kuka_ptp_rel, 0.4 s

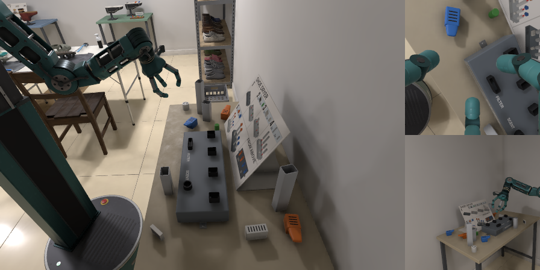R joints -33 20 94 42 -100 76, 437 333 274, 32 29 -90, 77 -63 7, 66, tips 0 -49 153, 33 19 153, -33 19 153. Torso joints 845. Base. Camera 838 -426 689, -26 74 -62, 95 29 -6

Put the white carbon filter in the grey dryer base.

PTP_REL {A1 10.98, A2 -0.82, A3 0.14, A4 -0.26, A5 1.88, A6 -4.85}
GRIP(38.0)
SET_thumb({thumb_x 0.0, thumb_y 17.2, thumb_z -0.9})
SET_index({index_x -6.4, index_y -4.2, index_z -0.9})
SET_middle({middle_x 5.6, middle_y -4.3, middle_z -0.9})
